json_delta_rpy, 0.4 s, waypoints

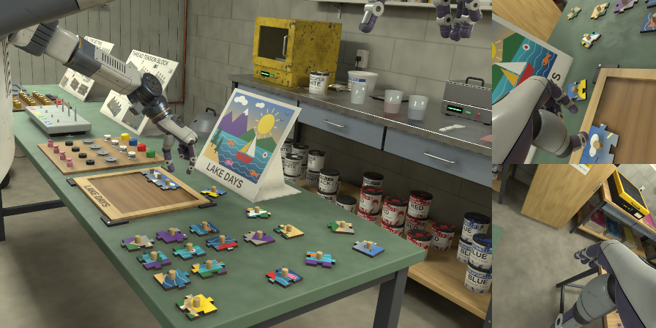R 607 -14 469, 0 0 -100, 100 0 0, 96, tips 15 -12 123, 21 106 124, 4 106 125, -13 107 122, -28 104 102. L 422 642 60, 1 -1 -100, -91 41 -2, 19, tips 15 -23 124, 16 -70 126, 7 -44 70, -10 -42 63, -21 -39 58. Camera 247 -568 478, 27 91 -31, 96 -26 7

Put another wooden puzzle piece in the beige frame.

{"right": {"position": {"x": 0.5, "y": 0.3, "z": -0.3}}, "left": {"position": {"x": 73.6, "y": -32.1, "z": -5.3}, "rotation": {"roll": 0.7, "pitch": 0.8, "yaw": 12.6}, "grip": 0.18, "thumb": {"thumb_x": -0.1, "thumb_y": -0.7, "thumb_z": 0.0}, "index": {"index_x": 0.1, "index_y": 0.6, "index_z": -0.1}, "middle": {"middle_x": 0.0, "middle_y": 0.0, "middle_z": 2.6}, "ring": {"ring_x": 0.0, "ring_y": 1.0, "ring_z": 1.8}, "little": {"little_x": -0.2, "little_y": -0.4, "little_z": 0.7}}}
